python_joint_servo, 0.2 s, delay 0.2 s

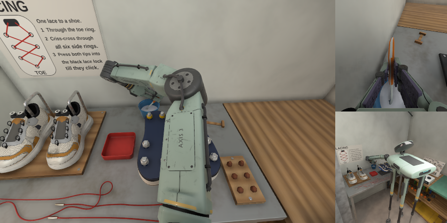R joints 7 110 -108 73 74 -109 -57, 849 117 98, 31 -70 -65, -91 -41 0, 11. Torso joints 599. Base. Head 6 40. Camera 241 9 518, 76 8 -64, 10 -99 0
arm.servo_j([0.118, 1.917, -1.892, 1.275, 1.295, -1.904, -0.994])
arm.gripper.move(0.011)
torso.move(0.599)
base.move(0.000, 0.000, 0.000)
head.move(0.100, 0.699)

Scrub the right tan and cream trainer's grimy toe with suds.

arm.servo_j([0.134, 1.961, -1.869, 1.268, 1.311, -1.921, -1.037])
arm.gripper.move(0.000)
head.move(0.100, 0.696)
